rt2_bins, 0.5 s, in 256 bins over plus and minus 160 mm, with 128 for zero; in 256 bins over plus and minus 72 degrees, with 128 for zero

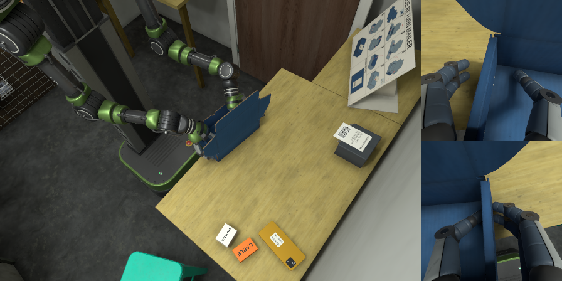R 589 -21 844, 60 -11 -79, -16 -99 1, 9, tips 0 -18 142, 12 9 145, -12 9 145. L 630 207 842, 76 4 -65, -3 -99 -10, 75, tips 0 47 145, 12 -45 147, -12 -46 147. Base. Camera 1059 -353 1913, -42 30 -86, 76 64 -14

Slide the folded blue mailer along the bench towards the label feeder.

0 129 133 127 100 132 128 255 128 132 127 128 126 127 128 126 127 128 128 128 128 128 128 103 128 128 128 128 128 128 128 128 128 128 128 128
